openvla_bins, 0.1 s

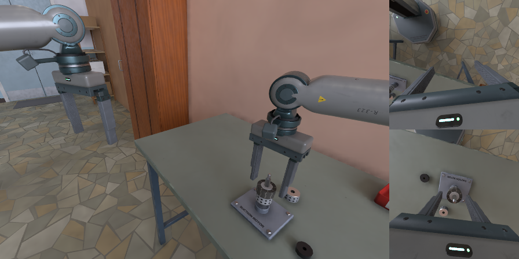R 202 147 494, 0 89 45, -65 -34 68, 74. L -279 11 498, 0 89 45, -90 -20 40, 128. Camera 1329, 0 -89 -45

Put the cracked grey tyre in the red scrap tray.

127 129 128 128 128 128 148 128 128 128 128 128 128 255
